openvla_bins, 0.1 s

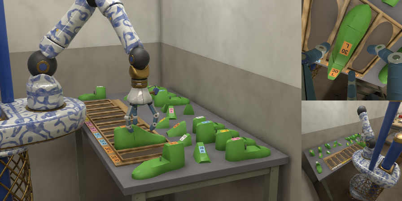R -41 94 1562, 0 97 26, 32 24 -91, 81, tips 0 -57 147, 39 22 147, -39 22 146. Base. Camera 1456, -2 -96 -27

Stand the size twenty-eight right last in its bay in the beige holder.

143 122 129 128 129 125 146 128 129 128 128 128 128 128 128 128 128 128 128
